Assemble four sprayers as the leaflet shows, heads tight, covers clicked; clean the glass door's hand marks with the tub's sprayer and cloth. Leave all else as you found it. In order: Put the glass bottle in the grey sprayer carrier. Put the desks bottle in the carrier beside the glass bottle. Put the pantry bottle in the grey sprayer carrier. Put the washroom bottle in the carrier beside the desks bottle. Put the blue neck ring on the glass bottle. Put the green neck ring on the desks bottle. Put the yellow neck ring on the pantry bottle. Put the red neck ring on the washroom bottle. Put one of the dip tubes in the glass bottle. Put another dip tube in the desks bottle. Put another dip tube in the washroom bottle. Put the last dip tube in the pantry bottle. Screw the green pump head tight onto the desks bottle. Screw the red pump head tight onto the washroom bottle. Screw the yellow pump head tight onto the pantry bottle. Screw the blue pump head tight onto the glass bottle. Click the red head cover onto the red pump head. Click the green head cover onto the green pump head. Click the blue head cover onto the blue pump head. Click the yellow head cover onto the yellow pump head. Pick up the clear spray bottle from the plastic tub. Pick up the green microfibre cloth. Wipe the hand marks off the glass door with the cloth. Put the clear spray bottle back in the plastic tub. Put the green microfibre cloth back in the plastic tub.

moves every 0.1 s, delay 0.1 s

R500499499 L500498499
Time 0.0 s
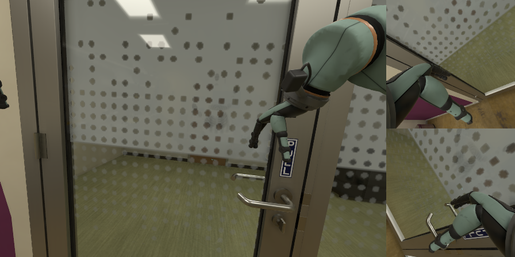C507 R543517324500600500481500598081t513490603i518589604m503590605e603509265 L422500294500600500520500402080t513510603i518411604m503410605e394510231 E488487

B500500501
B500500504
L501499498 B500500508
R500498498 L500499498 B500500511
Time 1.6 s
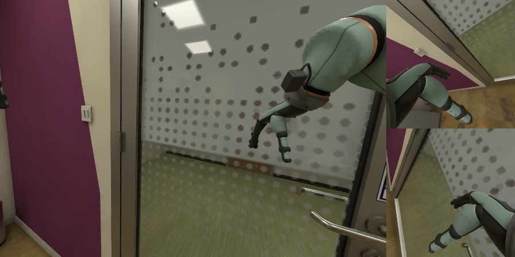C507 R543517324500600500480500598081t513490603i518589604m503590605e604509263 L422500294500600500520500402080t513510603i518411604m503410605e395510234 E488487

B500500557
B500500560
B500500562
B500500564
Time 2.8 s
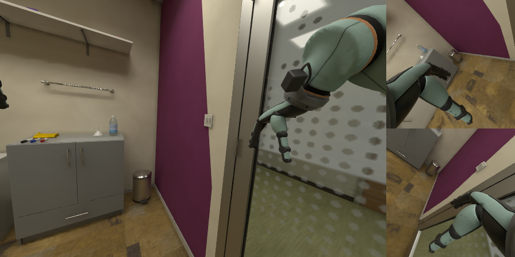C507 R543517324500600500480500598081t513490603i518589604m503590605e605509262 L422500294500600500520500402080t513510603i518411604m503410605e395510235 E488487

B500500581
B500500582
B500500584
B500500584
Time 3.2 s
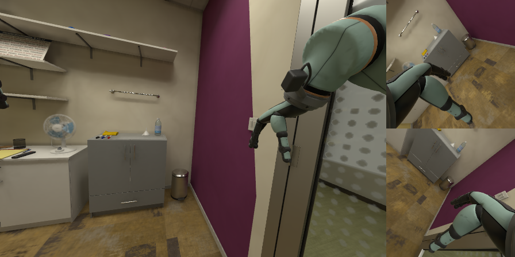C507 R543517324500600500480500598081t513490603i518589604m503590605e605509262 L422500294500600500520500402080t513510603i518411604m503410605e395510235 E488487

B500500585
B500500585
B500500585
B500500585
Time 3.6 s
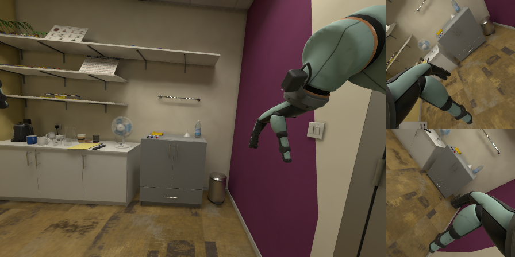C507 R543517324500600500480500598081t513490603i518589604m503590605e605509262 L422500294500600500520500402080t513510603i518411604m503410605e395510235 E488487

B500500585
B500500584
B500500584
B500500583
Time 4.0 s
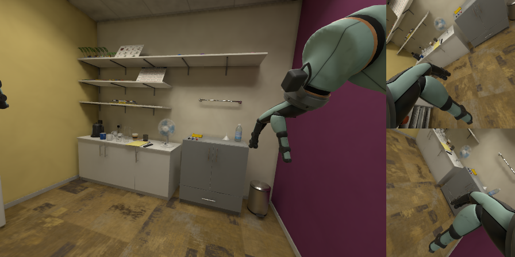C507 R543517324500600500480500598081t513490603i518589604m503590605e603509265 L422500294500600500520500402080t513510603i518411604m503410605e394510231 E488487

B500500583
B500500582
B500500580
B500500579
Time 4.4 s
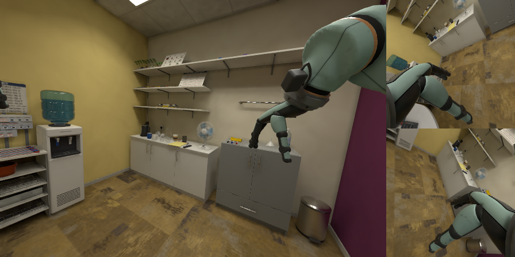C507 R543517324500600500480500598081t513490603i518589604m503590605e605509262 L422500294500600500520500402080t513510603i518411604m503410605e395510235 E488487

B500500578
B500500576
B500500573
B500500572
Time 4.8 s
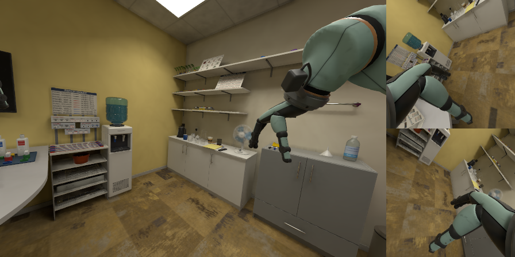C507 R543517324500600500480500598081t513490603i518589604m503590605e605509262 L422500294500600500520500402080t513510603i518411604m503410605e395510235 E488487

B500500570
B500500568
B500500565
B500500562
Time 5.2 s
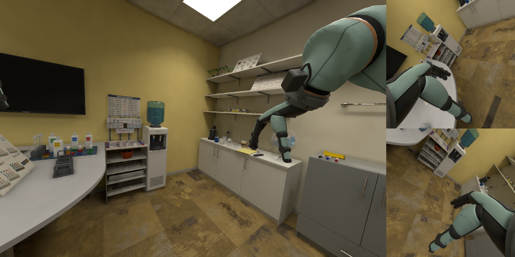C507 R543517324500600500480500598081t513490603i518589604m503590605e605509263 L422500294500600500520500402080t513510603i518411604m503410605e395510234 E488487

B500500560
B500500557
B500500555
B500500552
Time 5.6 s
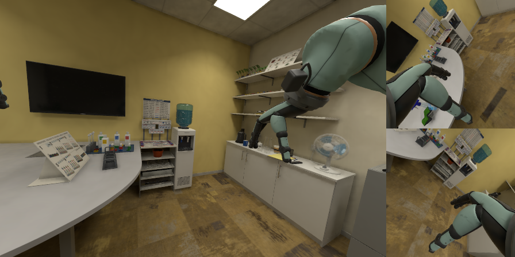C507 R543517324500600500480500598081t513490603i518589604m503590605e604509263 L422500294500600500520500402080t513510603i518411604m503410605e395510234 E488487

B500500548
B500500545
B500500542
B500500538
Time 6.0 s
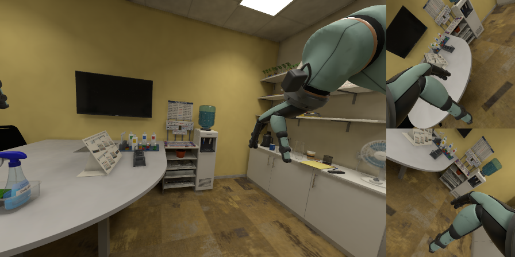C507 R543517324500600500480500598081t513490603i518589604m503590605e604509263 L422500294500600500520500402080t513510603i518411604m503410605e394510233 E488487

B500500534
B500500531
B500500528
B500500524
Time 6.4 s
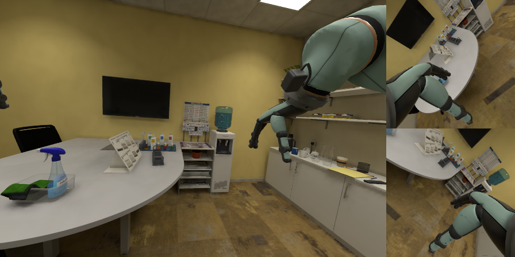C507 R543517324500600500480500598081t513490603i518589604m503590605e603509265 L422501294500600500520500402080t513510603i518411604m503410605e394510231 E488487

B500500520
B500500516
B500500513
B500500509
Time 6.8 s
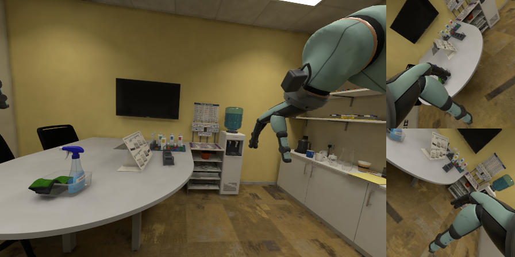C507 R543517324500600500480500598081t513490603i518589604m503590605e603509265 L422501294500600500520500402080t513510603i518411604m503410605e394510232 E488487

B500500505
hold
hold
hold
R501495498 L501495497
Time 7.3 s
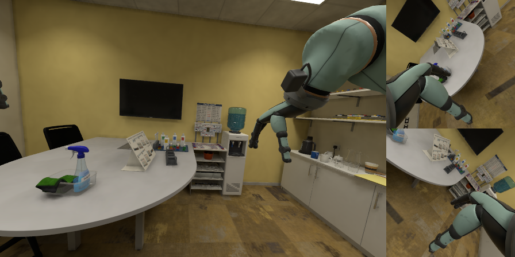C507 R543517324500600500480500598081t513490603i518589604m503590605e603509265 L422500294500600500520500402080t513510603i518411604m503410605e394510231 E488487

R501489496e499492499 L501489496e502489495
R500483495501500500500e500484498 L501483495501500500500e501481490
R500478495e499478497 L501477494e501476490
R501475496e497476497 L501475496e504474493
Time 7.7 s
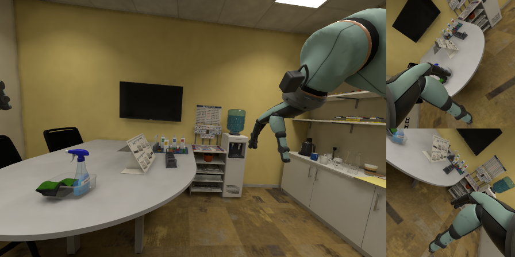C506 R542517325500600500480500598081t513490603i518589604m503590605e602509266 L422501295500600500520500402080t513510603i518411604m503410605e394509231 E488487

R501472499e495475497 L500472498e506472494
R500475501e496476497 L500475500e505474495
R500478500e498477497 L500479501e503477495
R500478499501500500500e498477496 L500478500501500500500e503477496
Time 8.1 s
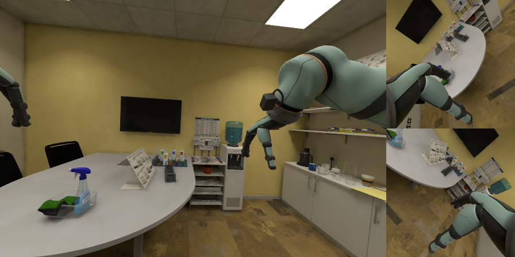C503 R541519333500600501480499598081t513490603i518589604m503590605e599510273 L420503302500600501520501402080t513510603i518411604m503410605e395509235 E488487

R500479499e498478496 L500478498e503478496
R500479498e497479497 L501480498e503479497
R500480499e497480498 L500481499e503479497
R500481500e497479498 L500480500e504479498
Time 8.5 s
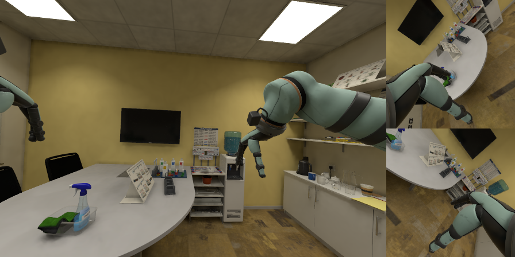C499 R539522341500600501480499598081t513490603i518589604m503590605e597513279 L418506310500600501520501402080t513510603i518411604m503410605e394511240 E488487

R500482500e498479497 L500481500e503480499
R501479500e497477496 L500480499e504479498
R500480499500500500500e497478497 L500480499500500500500e504479498
R500481499e497478497 L500480499e504480499
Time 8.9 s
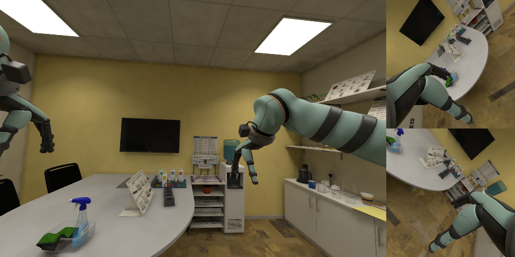C496 R537525349500600501480499598081t513490603i518589604m503590605e594515284 L416509318500600501521501402080t513510603i518411604m503410605e394514245 E488487

R500480500e496477496 L500480500e504480500
R500480500500500500500e495476495 L500481501e504480500
R500481500e495476495 L500481500500500500500e504481500
R500482501e496478496 L500482500e503482500
